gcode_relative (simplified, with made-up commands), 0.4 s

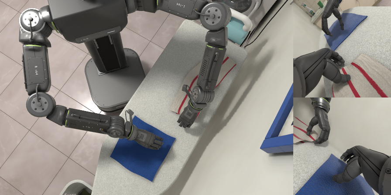R 598 99 919, 16 39 -91, 64 66 39, 53, tips 13 6 104, 17 72 105, 4 72 105, -11 72 102, -23 74 92. L 544 260 903, -9 11 -99, -61 78 14, 38, tips 13 -14 105, 18 -64 106, 4 -64 106, -11 -65 102, -23 -67 92. Camera 693 37 2003, -25 8 -96, 31 95 -1

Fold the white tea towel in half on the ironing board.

T1 G91 G1 X0.0 Y0.0 Z0.0 A0.0 B0.0 C0.0 S53.0
T2 G91 G1 X0.0 Y0.4 Z-3.7
